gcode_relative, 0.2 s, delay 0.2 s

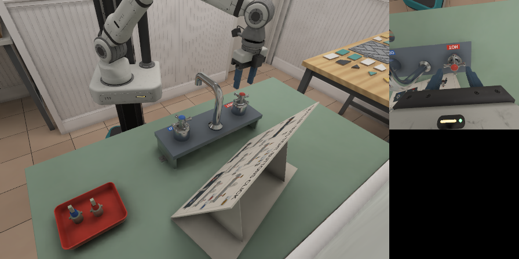R 461 501 1021, 0 0 -100, -42 91 0, 56. Camera 1096 201 1414, -72 15 -68, 16 99 5

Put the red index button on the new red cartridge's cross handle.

G91 G1 X-15.4 Y-7.1 Z29.6 A-0.4 B-0.1 C-0.1 S110.0
